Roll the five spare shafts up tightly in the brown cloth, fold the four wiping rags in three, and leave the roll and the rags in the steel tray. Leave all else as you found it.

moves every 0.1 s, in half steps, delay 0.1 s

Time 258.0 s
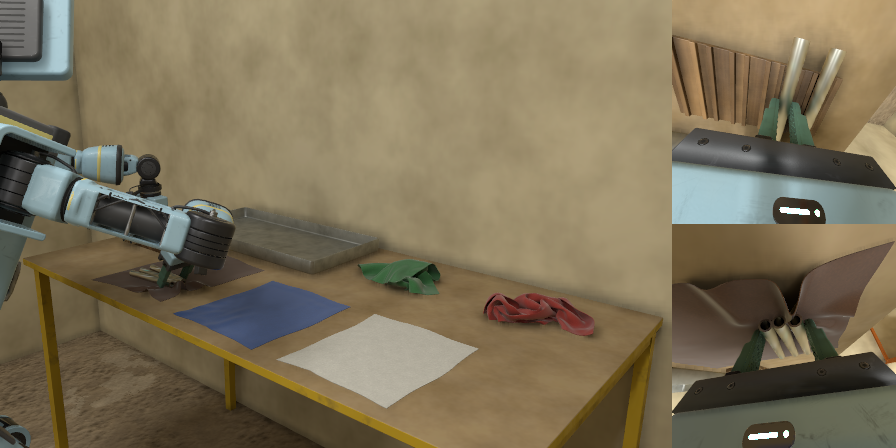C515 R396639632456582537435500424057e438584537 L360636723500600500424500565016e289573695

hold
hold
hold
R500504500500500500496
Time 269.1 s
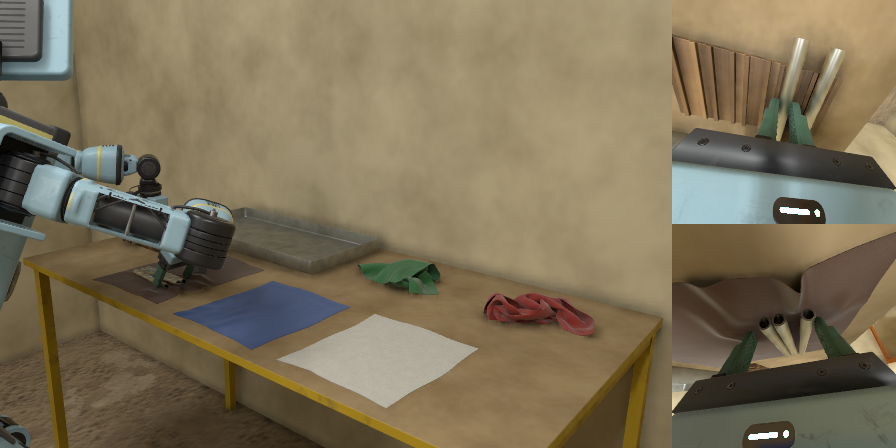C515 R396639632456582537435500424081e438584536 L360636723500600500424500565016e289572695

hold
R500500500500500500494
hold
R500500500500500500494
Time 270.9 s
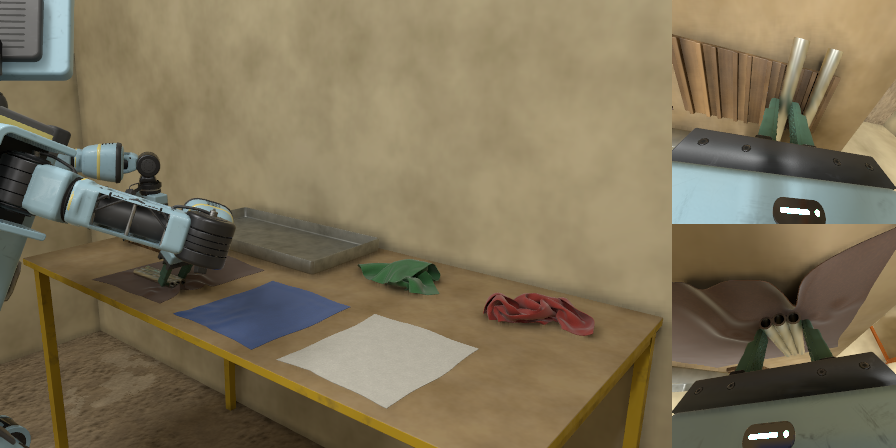C515 R396639632456582537435500424049e438584536 L360633722500600500424500565016e289571695

L505462477500512500500
L511472463498520500500
L515482452498524500500
L519492442500530500500e504492501
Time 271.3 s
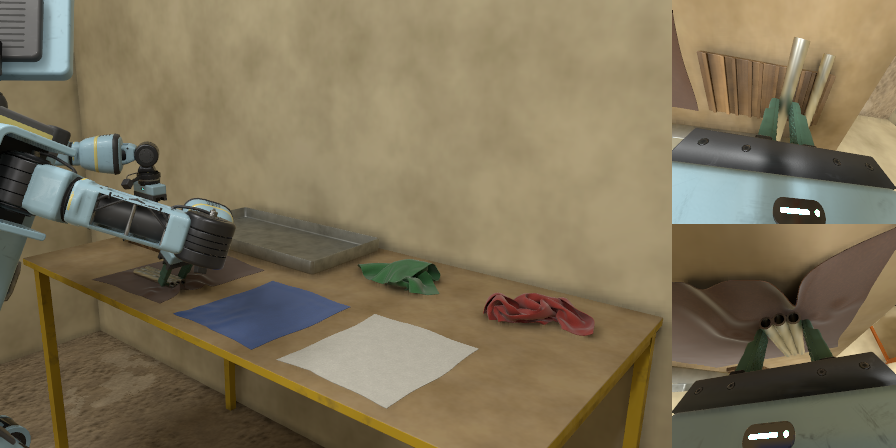C515 R396639632456582537435500424049e438584536 L361626718500600500430500571016e287568696

L519498436500534500500
L520500434500536500500
L520500432500536500500
L520500432500536500500
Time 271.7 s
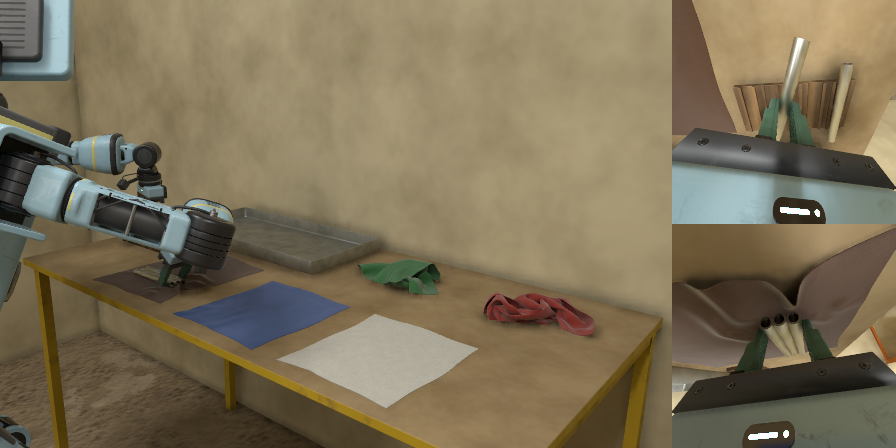C515 R396639632456582537435500424049e438584536 L365625705500600500449500586016e289568695

L520500434500536500500
L520500434498536500500
L520498434498534500500
L520498434500534500500e525496492
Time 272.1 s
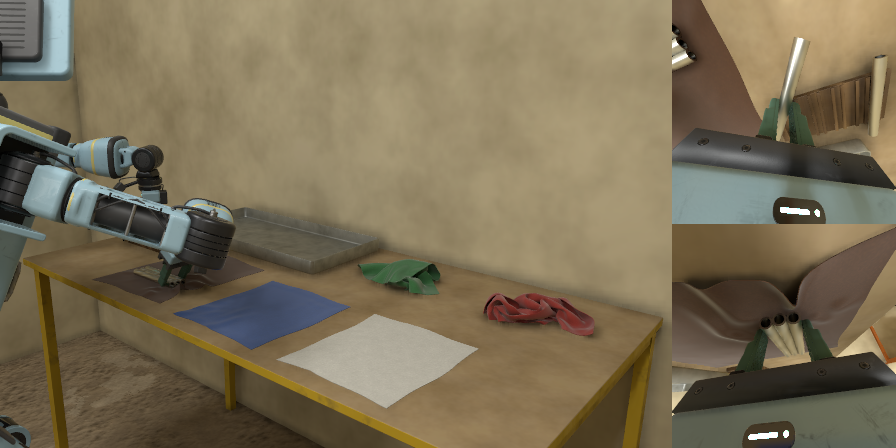C515 R396639632456582537435500424049e438584536 L370625690500600500474500597016e292569694

L520500434500536500500e528494490
L520500434500536500500
L518500434500536500500
L518500434500536500500
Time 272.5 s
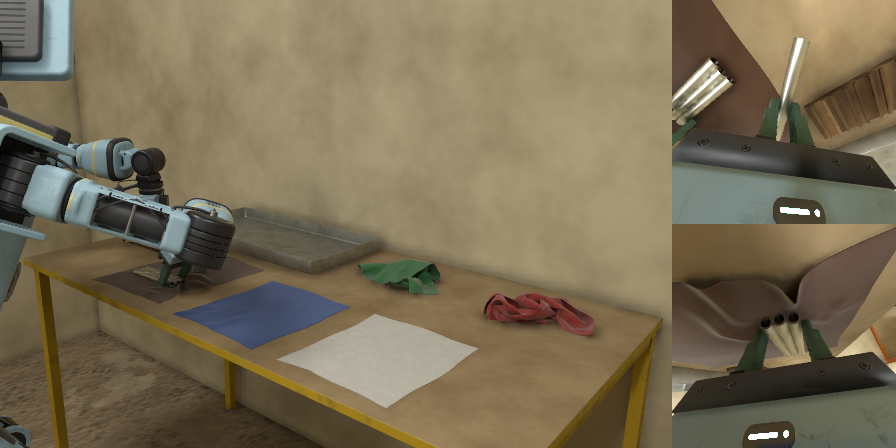C515 R396639632456582537435500424049e438584536 L374625676500600500500500600016e298568692

L520498434500534500500
L520498432500534500500
L520500434500536500500
L520500434498536500500
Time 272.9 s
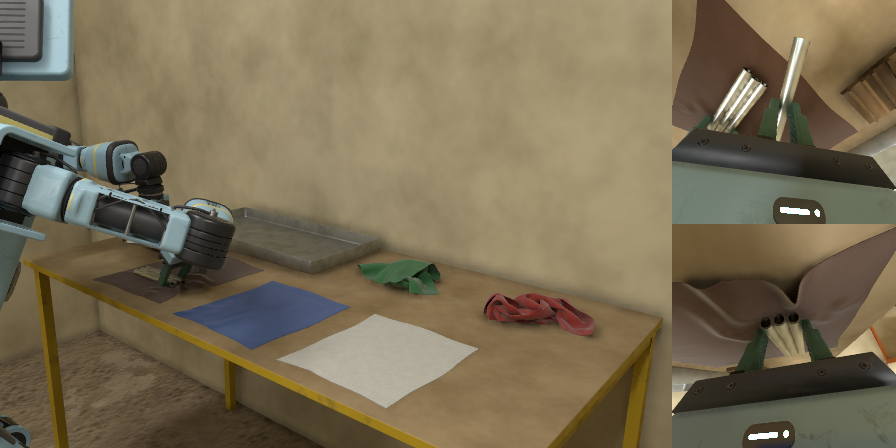C515 R396639632456582537435500424049e438584536 L378625662500600500527500596016e305569688

L520500434498534500500e538496477
L519500436500534500500
L517500438500534500500
L516506448500528500500
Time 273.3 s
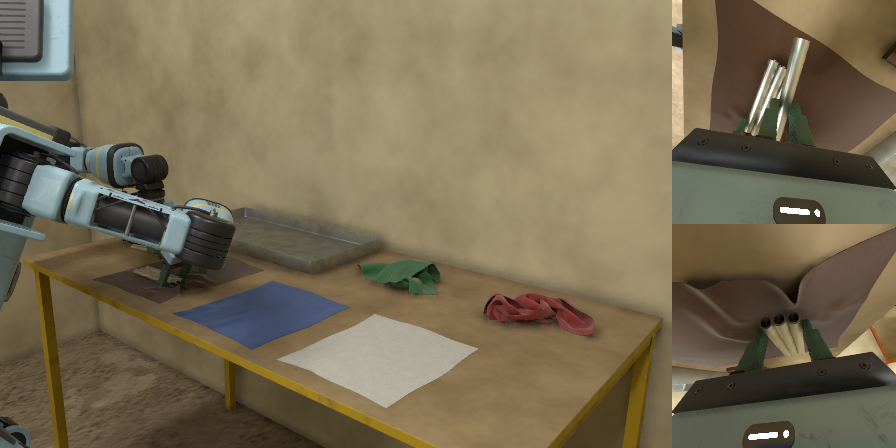C515 R396639632456582537435500424049e438584536 L382625648500600500551500586016e314569683

L512512461500520498500
L508520475500512498500
L504524486500506500500
L503526494
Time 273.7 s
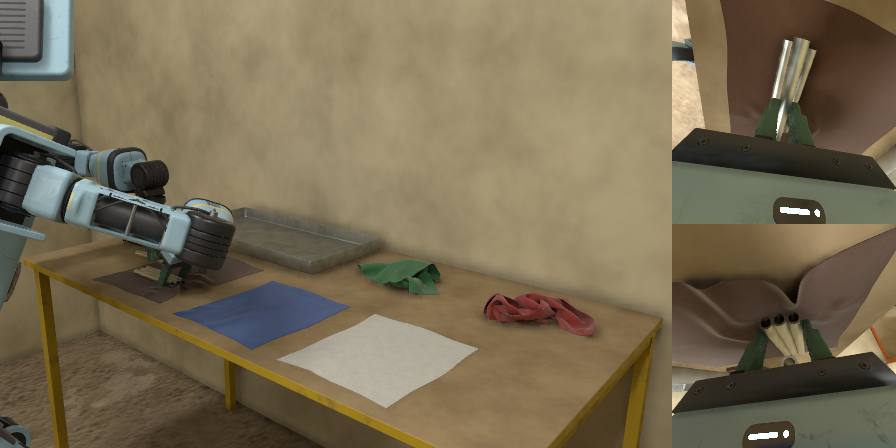C515 R396639632456582537435500424049e438584536 L385628639500600500564500577016e319571679

L502524498
L502516498
L500508500
L500504500
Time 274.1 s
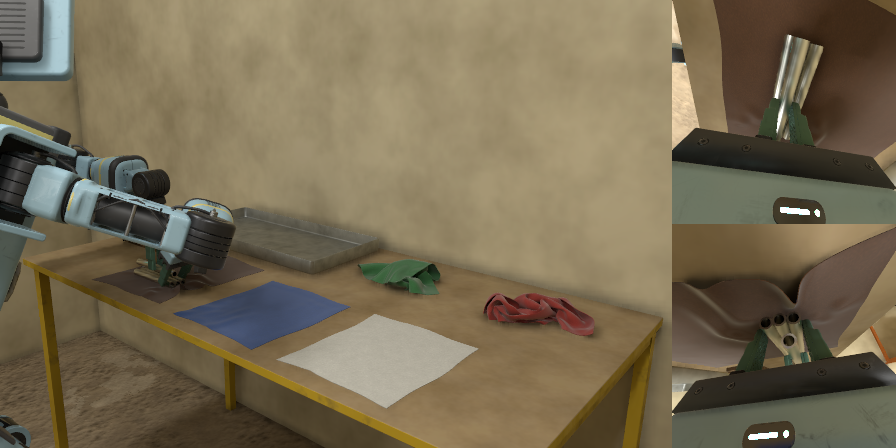C515 R396639632456582537435500424049e438584536 L385633638500600500565500576016e319573678

hold
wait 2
L500500500
L500504500
L500508500
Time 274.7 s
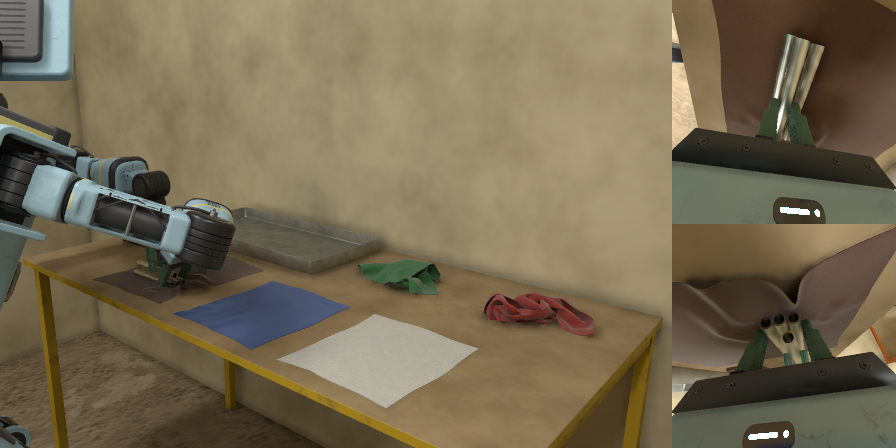C515 R396639632456582537435500424049e438584536 L385633638500600500565500576016e319574678

L500510500500502500500
L500508500
hold
L500502500
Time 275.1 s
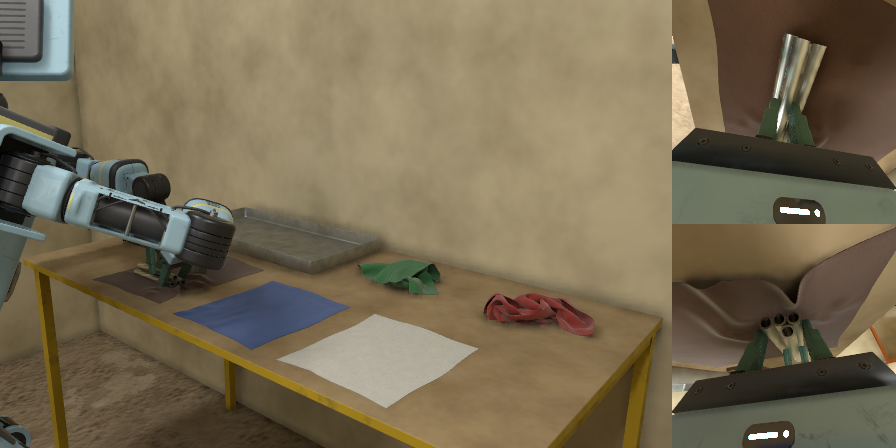C515 R396639632456582537435500424049e438584536 L385635638500600500566500575016e319575677

hold
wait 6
L500502500500500500510
hold
L500496498
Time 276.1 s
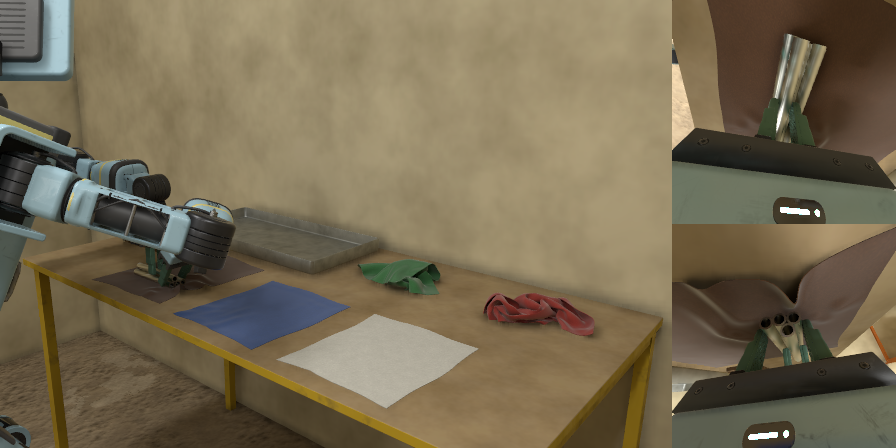C515 R396639632456582537435500424049e438584536 L385636638500600500566500576024e319575677

L500486498
L500474500
L500464502e499476506
L500462500e499474506
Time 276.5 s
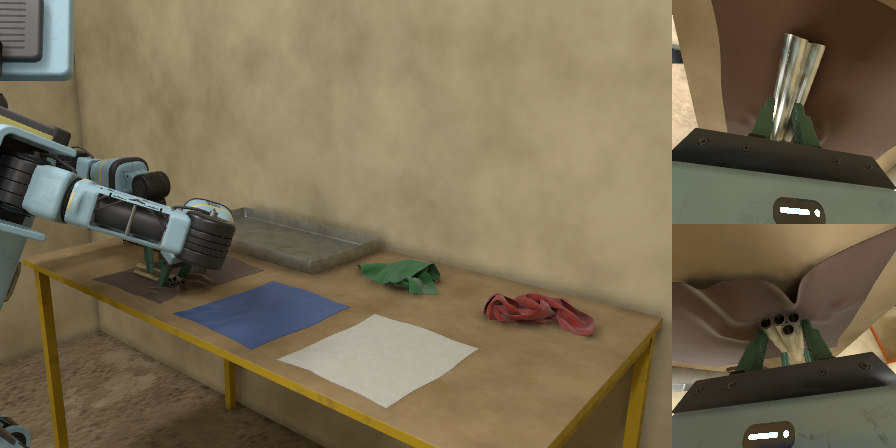C515 R396639632456582537435500424049e438584536 L385633638500600500566500575026e319574677

L500468500498500500495
L500480500
L500492500500500500500
hold
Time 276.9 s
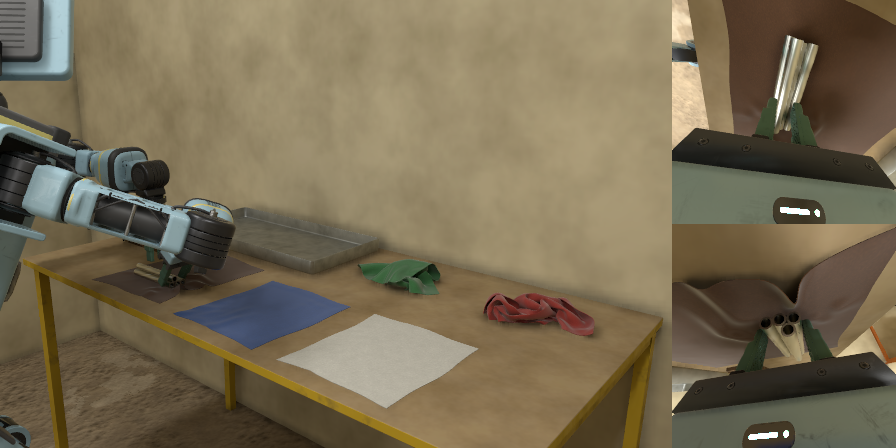C515 R396639632456582537435500424049e438584536 L385626638500600500566500576021e319570678

L500500500
hold
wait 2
L499502508500498500500
L498506516500496500500
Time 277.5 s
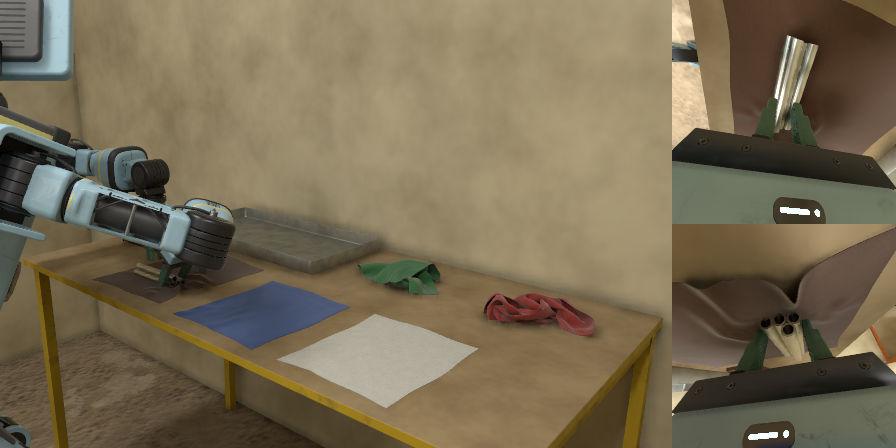C515 R396639632456582537435500424049e438584536 L385626638500600500566500576021e319570678

L493506531500490500500
L489506545500484500500
L483504558500476500500
L478502566500470500500
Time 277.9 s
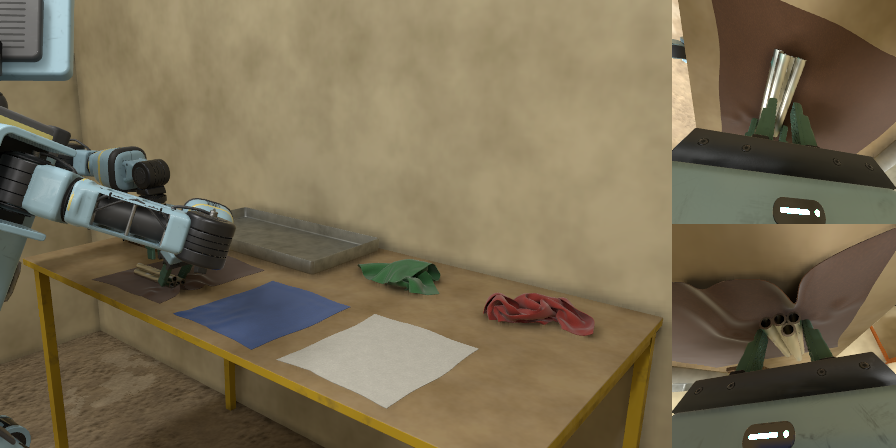C515 R396639632456582537435500424049e438584536 L383627646500600500558500581021e316570681

L476500569500466500500
L473500571500464500500e457494528
L473500571500464500500
L476498569500466500503
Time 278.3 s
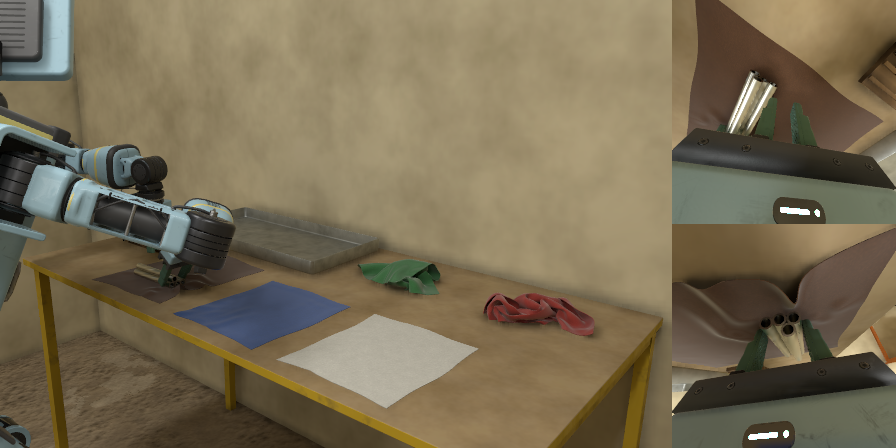C515 R396639632456582537435500424049e438584536 L378627661500600500536500593021e307570687

L476498569500464500500
L473500571500464502500
L473500571500464502500
L473500571502464500500
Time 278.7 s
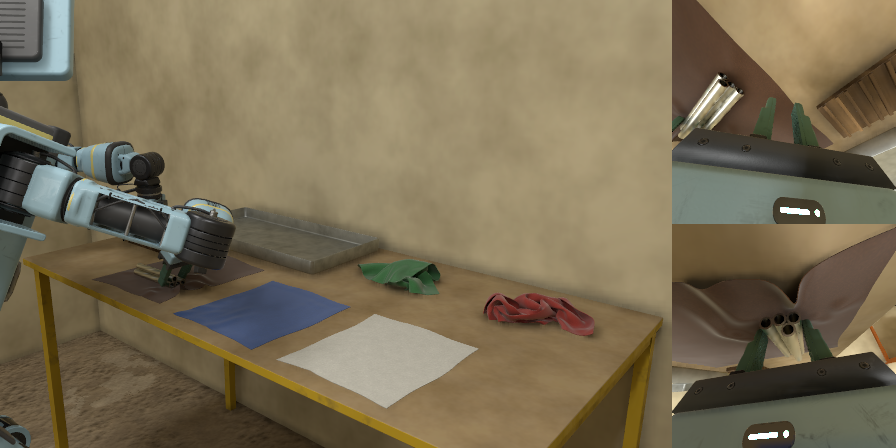C515 R396639632456582537435500424049e438584536 L372627676500600499510501600024e298570692

L474500569502466500500e466492513
L474500569500466500500e470492512
L475498571500464500500e470494510
L474500569500464500500e470496510
